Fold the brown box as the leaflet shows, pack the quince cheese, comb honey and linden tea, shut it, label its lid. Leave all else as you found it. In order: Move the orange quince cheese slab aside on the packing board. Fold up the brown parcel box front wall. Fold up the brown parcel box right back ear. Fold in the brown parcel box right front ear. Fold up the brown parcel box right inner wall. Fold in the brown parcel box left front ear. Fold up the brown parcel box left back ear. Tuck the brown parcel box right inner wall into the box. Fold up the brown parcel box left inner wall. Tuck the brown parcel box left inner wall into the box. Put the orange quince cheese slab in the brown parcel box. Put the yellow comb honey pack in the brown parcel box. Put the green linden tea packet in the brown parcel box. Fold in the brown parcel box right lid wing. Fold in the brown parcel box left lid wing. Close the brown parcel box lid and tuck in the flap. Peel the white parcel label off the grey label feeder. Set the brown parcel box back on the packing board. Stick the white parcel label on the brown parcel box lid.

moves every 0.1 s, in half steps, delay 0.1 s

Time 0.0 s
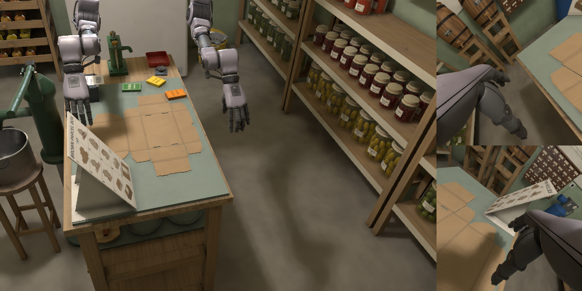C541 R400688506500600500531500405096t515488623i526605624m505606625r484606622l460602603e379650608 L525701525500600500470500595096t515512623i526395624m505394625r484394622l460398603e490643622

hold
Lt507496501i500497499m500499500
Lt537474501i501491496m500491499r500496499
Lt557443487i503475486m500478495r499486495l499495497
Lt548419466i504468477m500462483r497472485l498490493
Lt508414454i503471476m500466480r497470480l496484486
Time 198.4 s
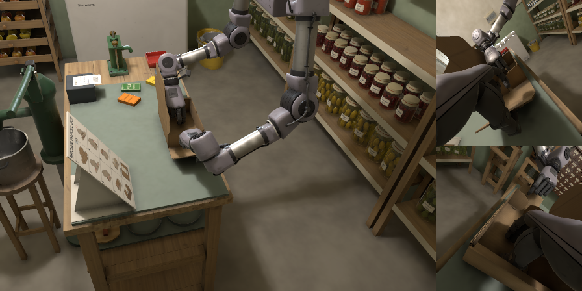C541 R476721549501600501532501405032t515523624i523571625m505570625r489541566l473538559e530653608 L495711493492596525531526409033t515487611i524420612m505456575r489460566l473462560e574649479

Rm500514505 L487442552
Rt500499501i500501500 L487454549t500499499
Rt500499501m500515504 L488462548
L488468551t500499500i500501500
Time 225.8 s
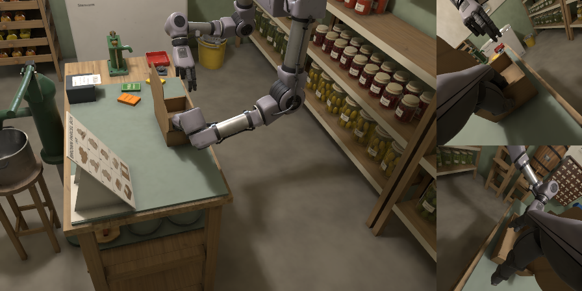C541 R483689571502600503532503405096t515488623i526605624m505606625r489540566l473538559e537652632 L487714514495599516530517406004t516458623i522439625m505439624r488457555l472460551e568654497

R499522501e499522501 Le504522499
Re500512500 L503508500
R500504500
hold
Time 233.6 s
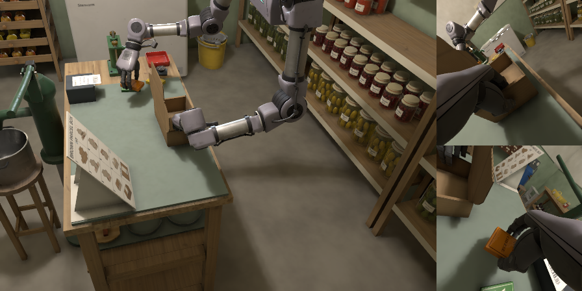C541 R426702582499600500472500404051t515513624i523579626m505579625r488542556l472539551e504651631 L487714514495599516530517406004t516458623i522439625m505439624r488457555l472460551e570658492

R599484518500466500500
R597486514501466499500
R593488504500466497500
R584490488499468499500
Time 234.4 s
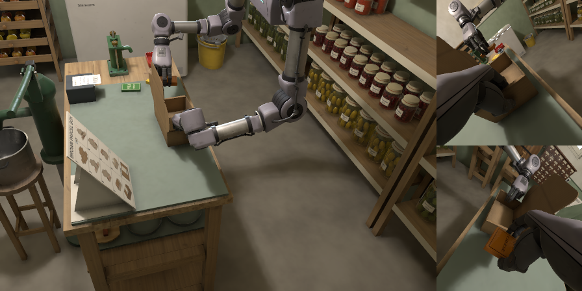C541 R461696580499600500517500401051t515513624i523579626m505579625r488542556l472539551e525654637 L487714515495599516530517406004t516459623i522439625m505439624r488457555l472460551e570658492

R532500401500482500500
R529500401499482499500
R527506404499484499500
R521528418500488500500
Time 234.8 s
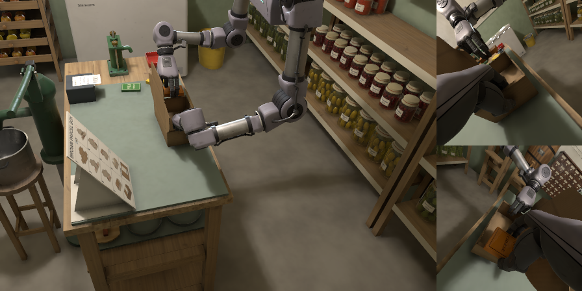C541 R469696561500600500530500405051t515513624i523579626m505579625r488542556l472539551e528659616 L487714515495599516530516406004t516458623i522439625m505439624r488457555l472460551e570658492

R514550434500492500500 Lt501487495i499509496
R506566460
R500572483
R499574499
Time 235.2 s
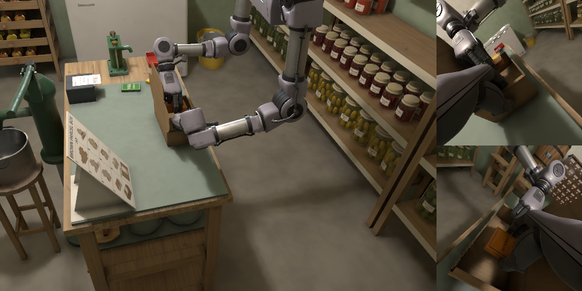C541 R472706546500600500536500407051t515513624i523579626m505579625r488542556l472539551e531658602 L487714514495599516530516406004t516459623i522439625m505439624r488457555l472460551e570658492

R499568501
R500542503
hold
hold
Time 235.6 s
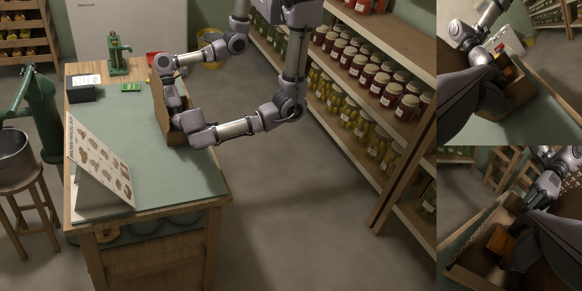C541 R472719546500600500536500407051t515513624i523579626m505579625r488542556l472539551e529658602 L487714514495599516530516406004t516459623i522439624m505439624r488457555l472460551e570658492

hold
R500502500
R500504500
R500506500
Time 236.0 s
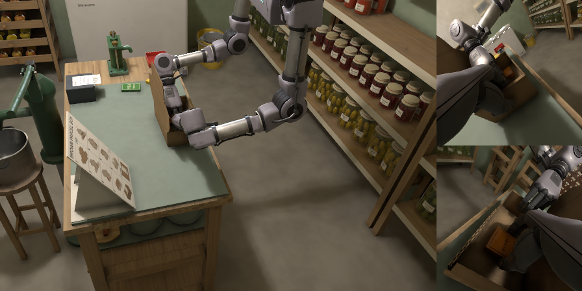C541 R472719546500600500536500407051t515513624i523579626m505579625r488542556l472539551e530658602 L487714514495599516530516406004t516459623i522439624m505439624r488457555l472460551e570658492

R500508500
R500508500
R500498500t502513499r500501499l500501500
hold
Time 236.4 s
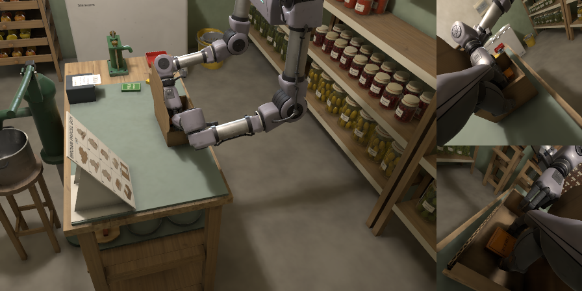C541 R472720546500600500536500407051t515513624i523579626m505579625r488542556l472539551e529658602 L487714514495599516530516406004t516459623i522439624m505439624r488457555l472460551e570658492

R500500500
hold
hold
hold
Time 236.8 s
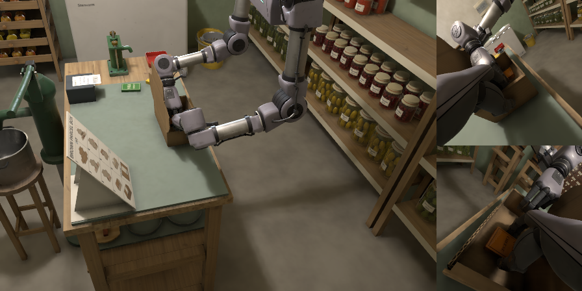C541 R472720546500600500536500407052t515512624i523579626m505579626r488543555l472540551e529658602 L487714514495599516530516406004t516459623i522439624m505439624r488457555l472460551e570658492

Rm500494498
Rt500506500i500497500m500497500
Rt500499500i500501500m500500501
Rm500501500
Ri500501500
Rt500499500i500501500m500501500
Ri500502500m500502500
Rt500495500i501505500m500506500r500499501l500500501
Rt500496500m500507500r500499505l500499504
Rt500498500m500504500r500497506l501497505
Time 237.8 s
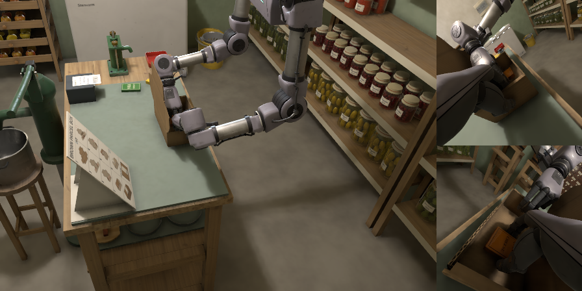C541 R472720546500600500536500407061t515508624i524584626m505584626r488542556l472540551e529658602 L487714514495599516530516406004t516459623i522439624m505439624r488457555l472460551e570658492

Rr500498507l501498506
Ri500501500r500499505
Rr500500504l500500503
R500474500
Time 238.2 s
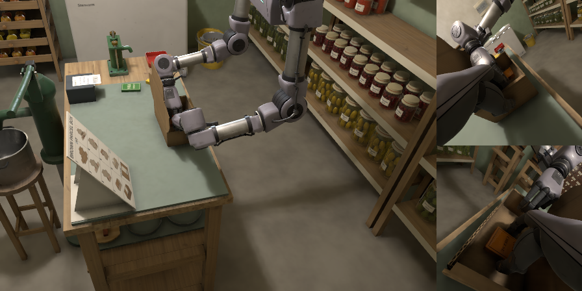C541 R472720546500600500536500407064t515507624i524586626m505587626r489540564l473538558e529658602 L487714514495599516530516406004t516459623i522439624m505439624r488457555l472460551e570658492

R501434501
R501408504
R500406511i500501500m500501500
R500424534500506500500t500496500i500504500m500504500
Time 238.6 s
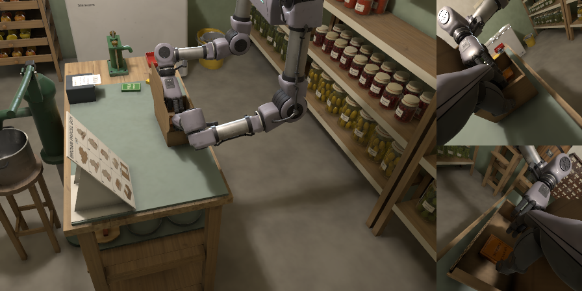C541 R473706547500600500536500407065t515507624i524586626m505587626r489540566l473538559e531658602 L487714514495599516530517406004t516459623i522439624m505439624r488457555l472460551e570658492

R499456565500514500500i500505500m500504500
R500480589501520499500
R497490600500522497500
R493494602499524499500t500499500
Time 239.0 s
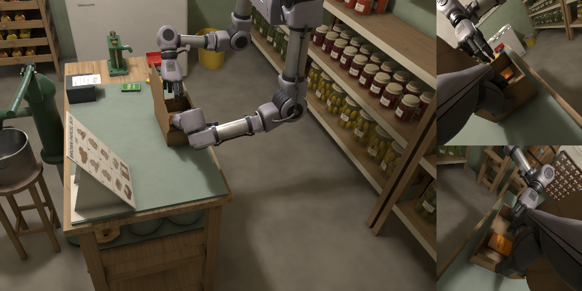C541 R472697561500600500525500403072t515503624i525591626m505590626r489540566l473538559e533659614 L487714514495599516530517406004t515459623i522439624m505439624r488457555l472460551e570658492

R489496600500524500500
R483502597501524501500
R473506593500526500500
R464510589500530500500
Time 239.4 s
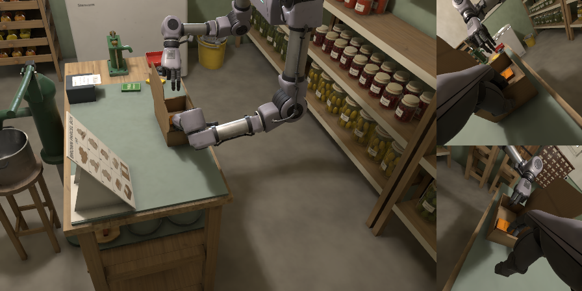C541 R469697582500600500508500400073t515502624i525591626m505591626r489540566l473538559e533654639 L487714514495599516530517406004t515459623i522439624m505439624r488457555l472460551e570658492

R454512581500532500500
R447516577501534501500
R441518577501536501500
R440520576500536500500
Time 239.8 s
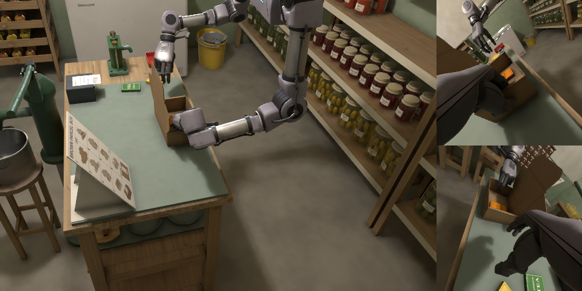C541 R459700599500600500484500401074t515502624i525591626m505591626r489540566l473538559e530646656 L487714514495599516530517406004t515459623i522439624m505439624r488457555l472460551e570658492

R441518574500534500500
R440518576501534501500
R441520574501534501500
R455516555501526501500
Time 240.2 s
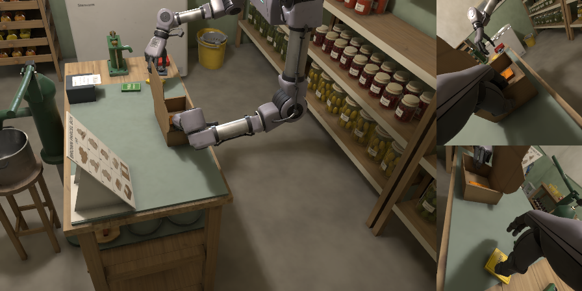C541 R446703615501600499459500409074t515502624i525591626m505591626r489540566l473538559e526641663 L487714515495599516530517406004t515459623i522439624m505439624r488457555l472460551e570658492

R478508527
hold
hold
hold
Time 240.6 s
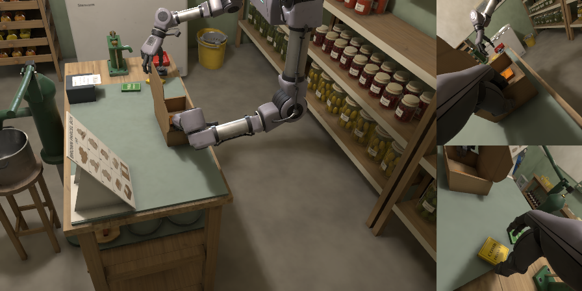C541 R442705620500600500452500412074t515502624i525591626m505591626r489540566l473538559e524639665 L487714515495599516530517406004t515459623i522439624m505439624r488457555l472460551e570658492

hold
hold
R501500499
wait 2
R499504499
R501528499
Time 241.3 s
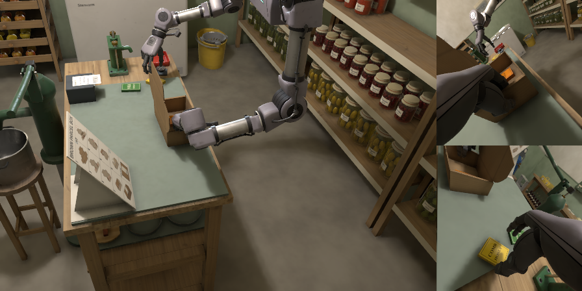C541 R442705620500600500452500412074t515502624i525591626m505591626r489540566l473538559e524639665 L487714515495599516530517406004t515459623i522439624m505439624r488457555l472460551e570658492

R501552499
R503560497
R501554499500498500500
R500544500
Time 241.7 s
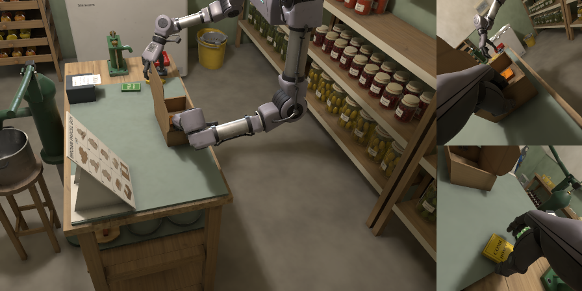C541 R442714620500600500452500412074t515502624i525591626m505591626r489540566l473538559e524643660 L487714514495599516530516406004t515459623i522439624m505439624r488457555l472460551e570658492

R500536500
R500522500
hold
Rm500501500
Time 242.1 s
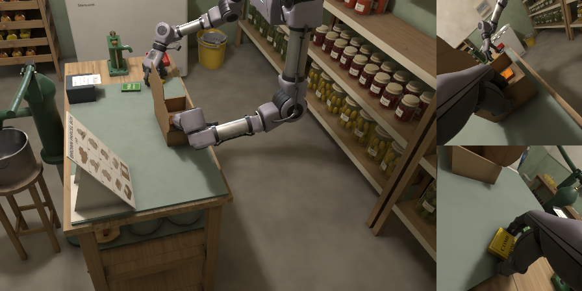C541 R442721620500600500453500412073t515502624i525591626m505590625r489540566l473538559e523646655 L487714514495599516530516406004t515459623i522439624m505439624r488457555l472460551e570658492

Rt500502500m500498500
Rt500505500i500496500m500495500
Rt500508500i499493500m500491500
Rt500510500i499490500m500489500
Rt500511500i499490500m500489500
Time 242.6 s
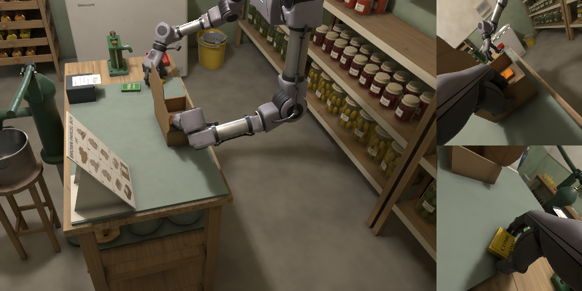C541 R442721620500600500453500412062t515508624i524586626m505585625r489540566l473538559e523646655 L487714514495599516530516406004t515459623i522439624m505439624r488457555l472460551e570658492

Rt500504500i499491500m500495500
Rt500498500i500500499m500501500
Rt500504499i500499499m500498499
Rt501511499i500498499m500495499r500500497l500500498
Rt501514499i500495500m500493499
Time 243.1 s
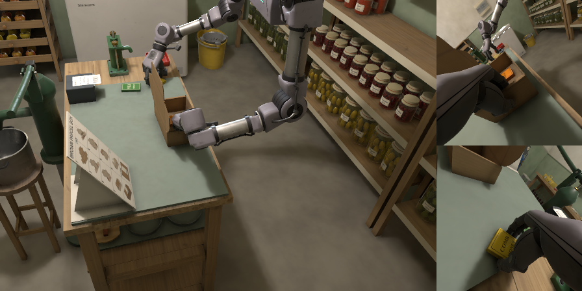C541 R442721620500600500453500412054t515511624i524580625m505580625r489540566l473538559e523646655 L487714514495599516530516406004t515459623i522439624m505439624r488457555l472460551e570658492

Ri500494500r500500497l500500497
Rt501513499i499492500m500492499r500500497
Rl500500498
Rr500500497l500500498
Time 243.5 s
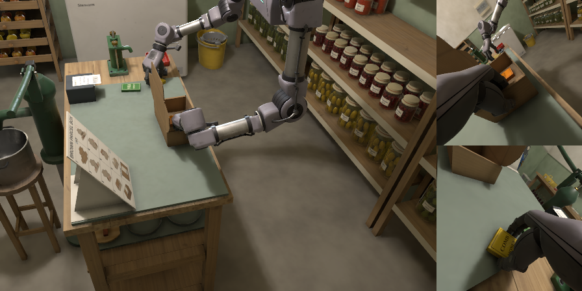C541 R442721620500600500453500412051t515513624i523580625m505580625r489540562l473538556e523646655 L487714514495599516530516406004t515459623i522439624m505439624r488457555l472460551e570658492

hold
Ri500494499r500501497l500501498
hold
hold
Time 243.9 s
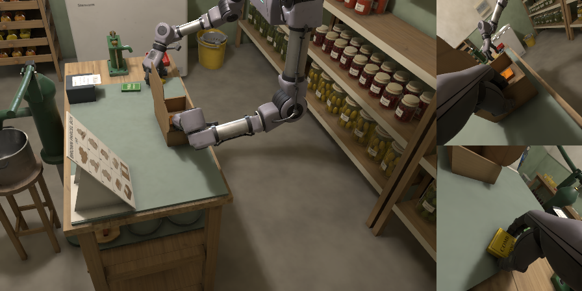C541 R442721620500600500453500412051t515513624i523579625m505579625r488541558l473538553e523646655 L487714514495599516530516406004t515459623i522439624m505439624r488457555l472460551e570658492

Rr500501498l500501498
R500494500
R500456500
R501416496
R507406482500494500500
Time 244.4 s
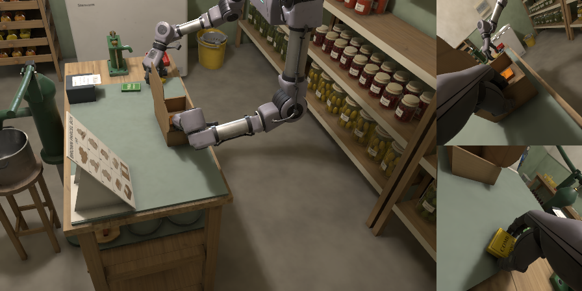C541 R442718620500600500453500412051t515513624i523579625m505579625r488542556l472540551e524645657 L487714514495599516530516406004t515459623i522439624m505439624r488457555l472460551e570658492

R517426458500486500500
R529454430500476500500
R538476410499468499500
R542488397499464499500
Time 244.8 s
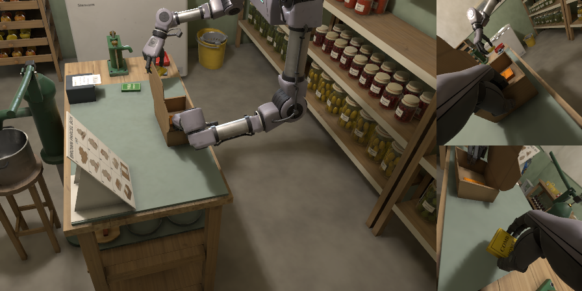C541 R446702612499600501461500408051t515513624i523579625m505579625r488542556l472540551e525641662 L487714515495599516530517406004t515459623i522439624m505439624r488457555l472460551e570658492

R544490396499464499500
R544490393500462500500
R544490396500462500500
R542490394499462499500 Li499508498m500508496
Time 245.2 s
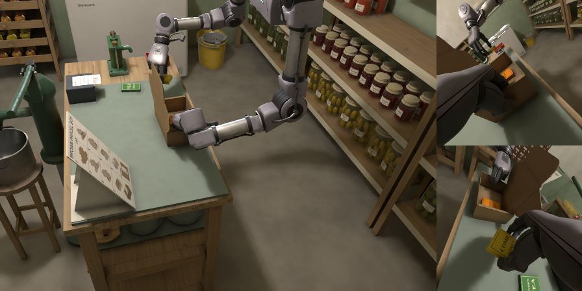C541 R455700590500600501487501401051t515513624i523579625m505579625r488542556l472540551e527650648 L487714515495599516530516406004t515459623i522439624m505439624r488457555l472460551e570658492

R542492397499464499500
R542492394499464499500
R544490393499464499500
R542494400500462500500
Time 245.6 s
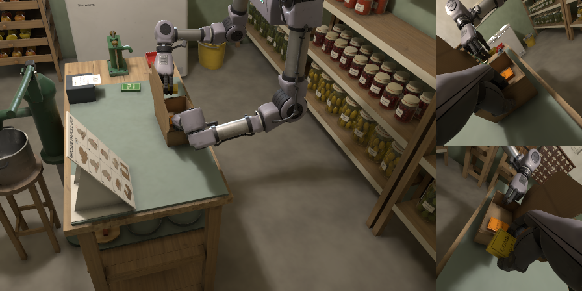C541 R465698568500600500514500401051t515513624i523579625m505579625r488542556l472540551e528657625 L487714514495599516530516406004t515459623i522439625m505439624r488457555l472460551e570658492

R536504409500466500500
R524534427499478499500
R511566448
R503582475
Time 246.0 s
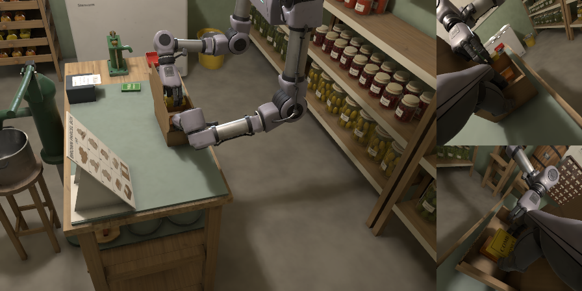C541 R472700549500600500536500407051t515513624i523579625m505579625r488542556l472540551e531659604 L487714514495599516530516406004t515459623i522439625m505439624r488457555l472460551e570658492

R500576492
R499548501
R500516503
hold
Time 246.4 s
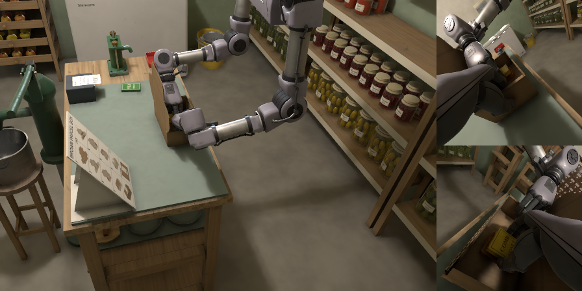C541 R473715545500600500536500407051t515513624i523579625m505579625r488542556l472540551e530658601 L487714514495599516530516406004t515459623i522439625m505440624r488457555l472460551e570658492

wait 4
R499498501
hold
R499500501
hold
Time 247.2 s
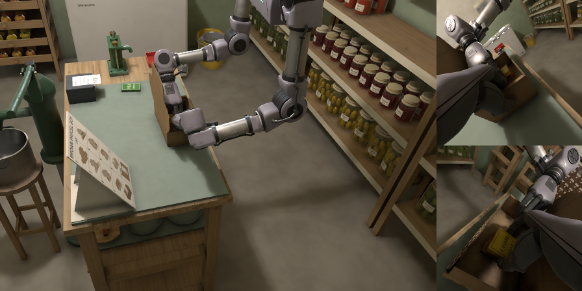C541 R473715546500600500536500407051t515513624i523579625m505579625r488542556l472540551e530658602 L487714514495599516530517406004t515459623i522439625m505440624r488457555l472460551e570658492

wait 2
R500504500
R500508500
R500510500
R499508501
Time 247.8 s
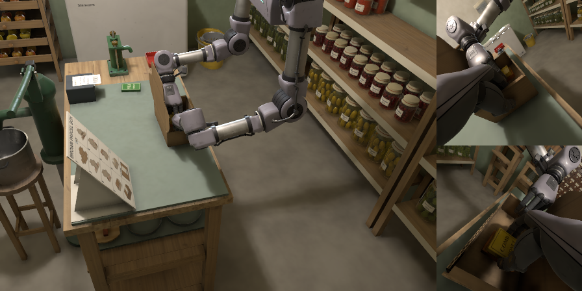C541 R473716546500600500536500407051t515513624i523579625m505579625r488542556l472540551e530658602 L487714514495599516530517406004t515459623i522439625m505440624r488457555l472460551e570658492

R500500500
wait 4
Rt500514498r500501500l500501499
hold
Rt500506499i500497500m500497499l500501500
Rt501500500i500501500m500499500r500499500l500499501
Rt501500500m500501500
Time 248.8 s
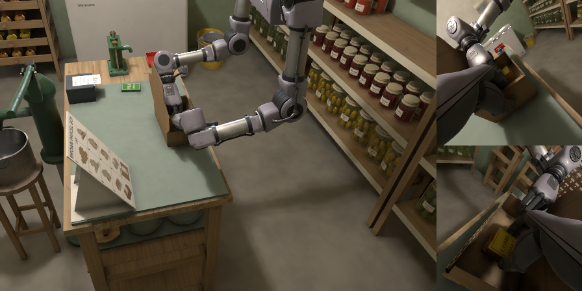C541 R473717546500600500536500407052t515512624i523580625m505579625r488543556l472541551e530658602 L487714514495599516530517406004t515459623i522439625m505440624r488457555l472460551e570658492

Rt500499500i500501500
Ri500501500m500501500
Rt500499500i500502500m500502500
Rt500495500i500505500m500506500r500500501l500500501
Ri501506500m500507500r500499505l500499504
Rm500505500r500499505l500499505
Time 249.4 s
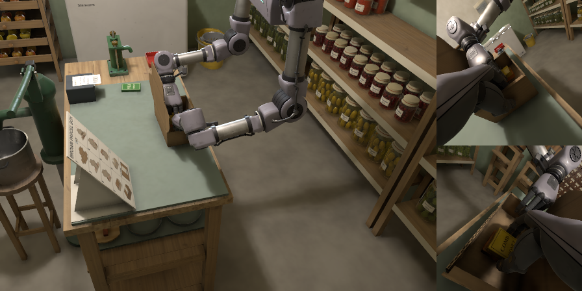C541 R473717546500600500536500407061t515508624i524584625m505584625r488542556l472539552e530658602 L487714514495599516530517406004t515459623i522439625m505440624r488457555l472460551e570658492

Rr500499506l500499505
Rr500499505l500499504
Rr500499504
Rr500500503
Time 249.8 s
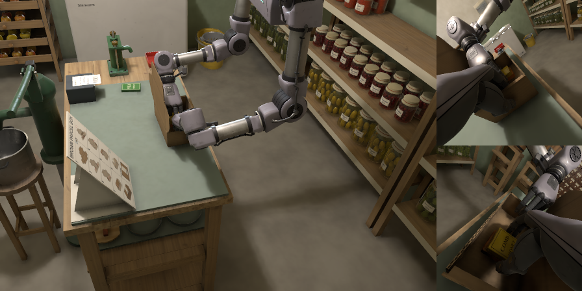C541 R473717546500600500536500407067t515506624i524587625m505588625r489540564l473538558e530658602 L487714514495599516530517406004t515459623i522439625m505440624r488457555l472460551e570658492

Rl500500501
R500472503
R501428504
R508410514500504500500t500497500i500503500m500503500
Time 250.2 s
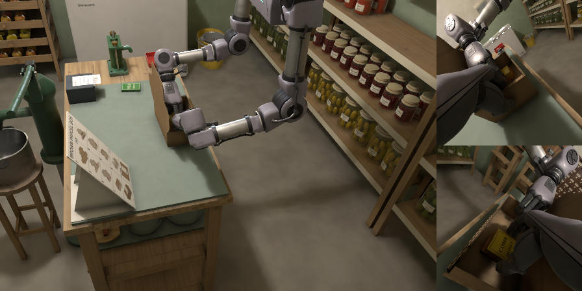C541 R473712546500600500536500407067t515506624i524587625m505588625r489540566l473538560e530658602 L487714514495599516530517406004t515459623i522439625m505440624r488457555l472460551e570658492

R517422526500512500500t500494500i501507500m500507500 L500500500
R529450544501520499500t500491500i501510500m500510500
R537474561501530499500t500489500i501508501m500510500
R543490570501536499500t500489499i501510499m500510500
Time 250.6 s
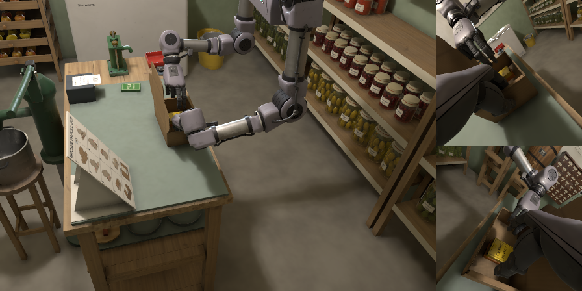C541 R477698553499600500526500403084t515498624i525597625m505597626r489540566l473538560e536659606 L487714514495599516530517406004t515459623i522439625m505440624r488457555l472460551e570658492

R546496573500538500500t500492499i501507499m500508500
R537496567500538500500
R526496564500538500500
R505498559500538500500
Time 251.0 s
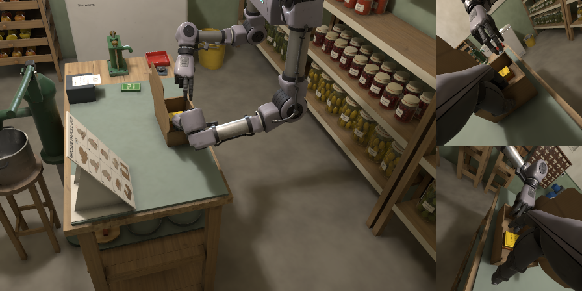C541 R485697567500600500498500400096t515488623i526605624m505606626r489540566l473538560e550656626 L487714514495599516530517406004t515459623i522439625m505440624r488457555l472460551e570658492

R487502555500536500500
R463506553500538500500
R441508546500538500500
R422510540500538500500
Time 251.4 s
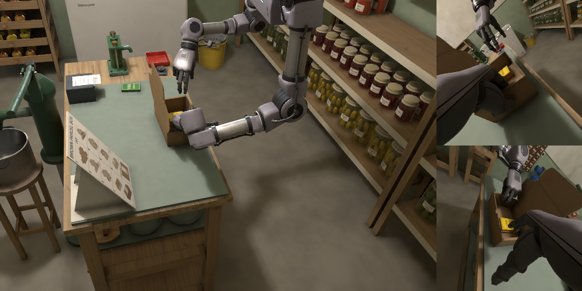C541 R480697579500600500471500404096t515488623i526605624m505606626r489540566l473538560e552651644 L487714514495599516530517406004t515459623i522439625m505440624r488457555l472460551e570658492

R412510539500538500500
R409510539501536501500
R406512538501538501500 Li499509497m500507497
R406512536501538501500
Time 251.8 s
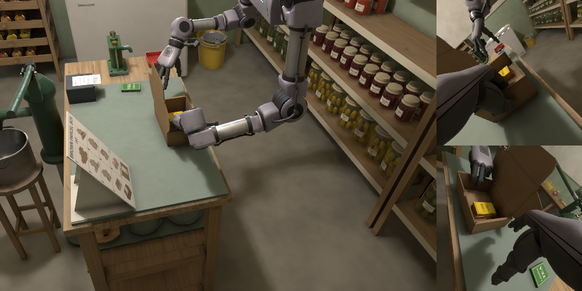C541 R462699587501600500446500416096t515488623i526605624m505606626r489540566l473538560e541649650 L487714514495599516530517406004t515459623i522439625m505440624r488457555l472460551e570658492

R408512537501538501500
R406512538501538501500
R408512537501536501500
R409510536501536501500
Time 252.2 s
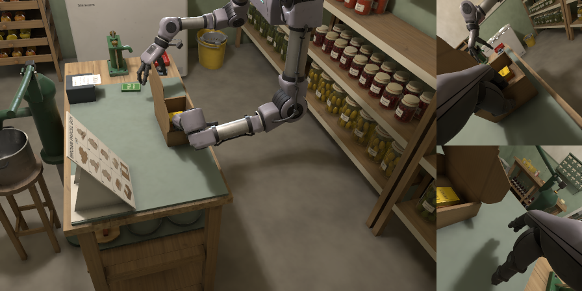C541 R442702595501600500425500434096t515488623i526605624m505606626r489540566l473538560e530649650 L487714514495599516530517406004t515459623i522439625m505439624r488457555l472460551e570658492

R409510536501538501500
R408512537501538501500
R408512537501538501500
R430508526501528501500
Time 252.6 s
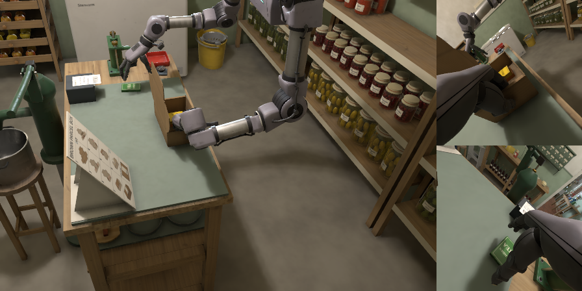C541 R423704602500600500410500457096t515488623i526605624m505606626r489540566l473538560e518649647 L487714514495599516530516406004t515459623i522439625m505439624r488457555l472460551e570658492

R469504511
R496504501
hold
hold
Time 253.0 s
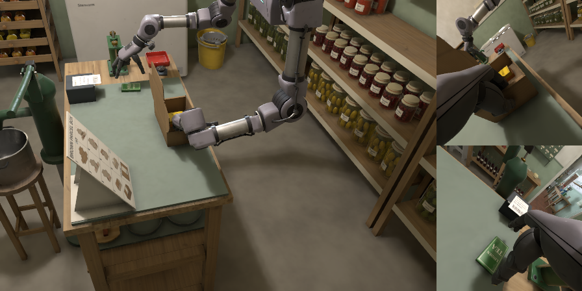C541 R416705605500600500406500465096t515488623i526605624m505606626r489540566l473538560e512649645 L487714514495599516530517406004t515459623i522439625m505439624r488457555l472460551e570658492

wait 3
R501500499
hold
hold
R500506500
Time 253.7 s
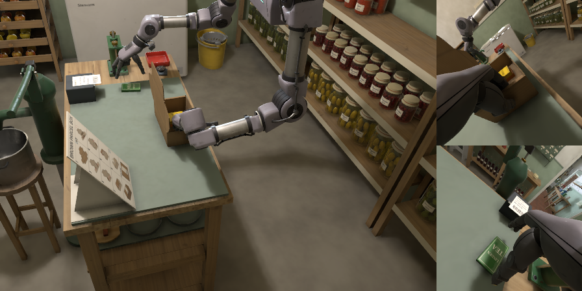C541 R416705605500600500406500465096t515488623i526605624m505606626r489540566l473538560e513649645 L487714514495599516530517406004t515459623i522439625m505439624r488457555l472460551e570658492

R501528501
R501550501500502500500
R504558501
R503556500
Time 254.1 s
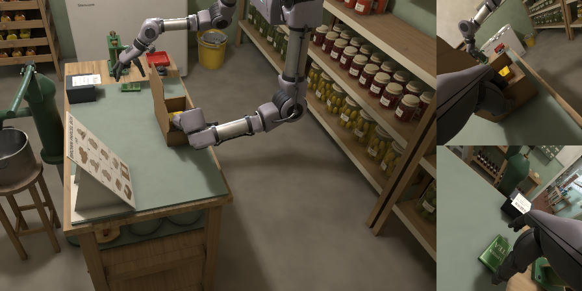C541 R416710605500600500406500465096t515488623i526605624m505606626r489540566l473538560e513650643 L487714514495599516530517406004t515459623i522439625m505439624r488457555l472460551e570658492

R501548501
R500536500
R500520500
hold
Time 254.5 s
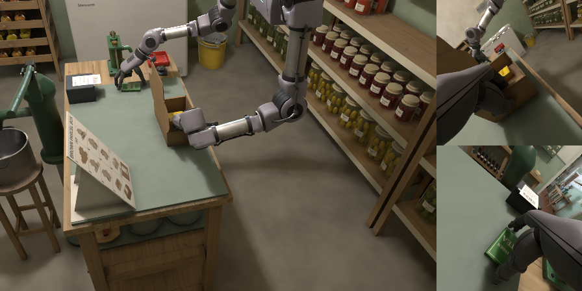C541 R417720605500600500406500466096t515488623i526605624m505606626r489540566l473538560e512651639 L487714514495599516530517406004t515459623i522439625m505439624r488457555l472460551e570658492

hold
Rt500507502i500498501m500499500
Rt500510502i500495501m500495500
Rt500512501i499492501m500492500
